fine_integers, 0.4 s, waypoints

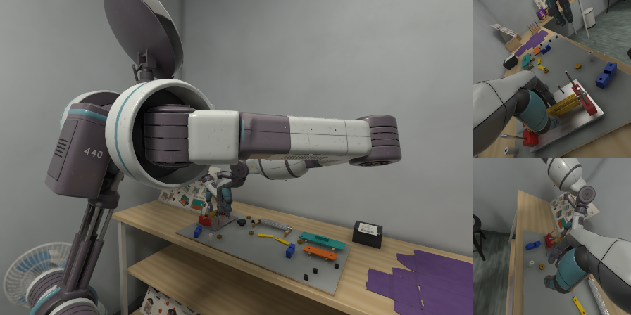R 460 40 176, -1 0 -100, 37 93 0, 29, tips 21 33 153, 30 83 155, 6 82 154. L 613 266 67, 1 0 -100, -17 99 0, 23, tips 22 -37 153, 30 -80 154, 6 -81 155. Camera -242 -659 550, 73 67 -14, 68 -73 4
46022,3962,17587,-5825,-30812,-2,2933,2118,3305,15306,3028,8310,15492,567,8247,15426,61266,26606,6680,-2646,31169,14,2284,2193,-3720,15290,3026,-8010,15446,628,-8078,15482

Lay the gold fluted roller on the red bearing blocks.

46004,3959,17598,-5822,-30814,-5,2918,2109,3327,15302,3028,8363,15501,567,8241,15430,61289,26604,5987,-2656,31165,20,827,2560,-6618,14210,2941,-6139,14853,622,-6987,15072
